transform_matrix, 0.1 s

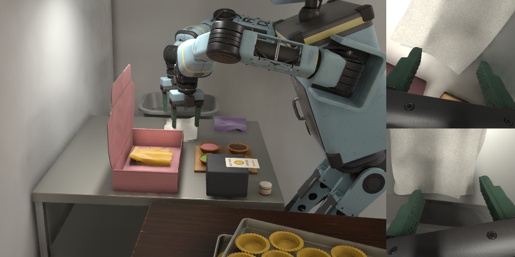R 534 -181 59, -2 3 -100, 94 34 -1, 72. L 490 1 59, 2 -4 -100, -95 -31 0, 72. Base. Camera 458 1451 580, 0 -94 -35, -100 -1 3
right matrix: -0.338 0.941 -0.019 0.534 0.941 0.338 0.028 -0.181 0.032 -0.009 -0.999 0.059; gripper: 0.072
left matrix: 0.312 -0.950 0.017 0.490 -0.949 -0.312 -0.037 0.001 0.040 -0.005 -0.999 0.059; gripper: 0.072
base: 0.000 0.000 0.000

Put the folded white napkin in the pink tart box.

right matrix: -0.480 0.877 -0.029 0.542 0.876 0.481 0.041 -0.174 0.050 -0.006 -0.999 0.059; gripper: 0.069
left matrix: 0.448 -0.894 0.028 0.480 -0.892 -0.449 -0.051 -0.004 0.058 -0.002 -0.998 0.060; gripper: 0.069
